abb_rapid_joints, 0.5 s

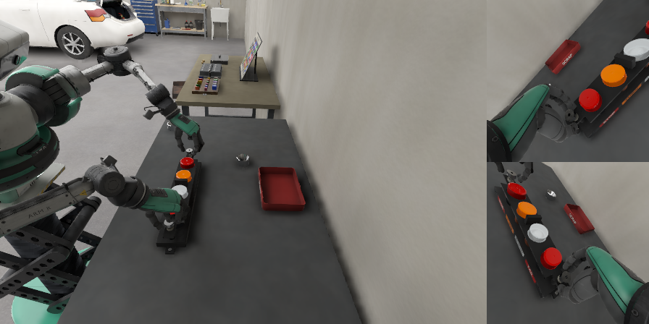R joints 116 64 -104 114 83 -52 21, 529 -173 88, 0 0 -100, 84 54 0, 32, tips 15 23 124, 24 70 125, 6 70 125, -10 41 62, -21 39 56. L joints 125 60 -114 118 72 -57 51, 529 171 87, -1 1 -100, -97 24 1, 32, tips 14 -23 124, 23 -70 125, 6 -70 125, -10 -40 63, -21 -40 57. Torso joints 199. Base. Camera 690 -605 596, 5 81 -58, 100 -2 5
T_ROB_R: MoveAbsJ [115.9,63.8,-104.2,114.1,83.3,-51.9,21.2], vmax, fine, tool0;
T_ROB_R: g_MoveTo 32.0;
T_ROB_R: Set_thumb [15.2,23.4,124.5];
T_ROB_R: Set_index [23.5,70.5,125.4];
T_ROB_R: Set_middle [6.2,70.3,125.2];
T_ROB_R: Set_ring [-10.2,41.4,62.0];
T_ROB_R: Set_little [-21.5,39.4,55.9];
T_ROB_L: MoveAbsJ [124.8,59.6,-113.8,117.9,71.5,-56.7,51.3], vmax, fine, tool0;
T_ROB_L: g_MoveTo 32.1;
T_ROB_L: Set_thumb [14.4,-22.7,124.3];
T_ROB_L: Set_index [23.4,-70.1,125.4];
T_ROB_L: Set_middle [6.3,-69.5,125.2];
T_ROB_L: Set_ring [-9.8,-40.2,63.1];
T_ROB_L: Set_little [-21.3,-39.6,57.3];
Set_torso [198.7];
Set_base [0.0,0.0,0.0];

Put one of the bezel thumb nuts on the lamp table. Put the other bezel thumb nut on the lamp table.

T_ROB_R: MoveAbsJ [113.6,52.5,-101.5,117.9,59.5,-82.3,87.6], vmax, fine, tool0;
T_ROB_R: g_MoveTo 31.9;
T_ROB_R: Set_thumb [14.9,22.9,124.5];
T_ROB_R: Set_index [23.4,70.9,125.6];
T_ROB_R: Set_middle [6.2,70.4,126.0];
T_ROB_R: Set_ring [-10.1,41.3,65.2];
T_ROB_R: Set_little [-20.7,39.3,59.3];
T_ROB_L: MoveAbsJ [111.9,60.0,-101.4,100.4,113.9,-55.1,-31.8], vmax, fine, tool0;
T_ROB_L: g_MoveTo 32.0;
T_ROB_L: Set_thumb [15.4,-23.7,124.2];
T_ROB_L: Set_index [23.3,-70.5,125.6];
T_ROB_L: Set_middle [6.6,-69.4,125.1];
T_ROB_L: Set_ring [-9.8,-40.1,65.9];
T_ROB_L: Set_little [-21.2,-39.5,58.6];
Set_torso [199.7];
Set_base [0.1,0.1,0.0];
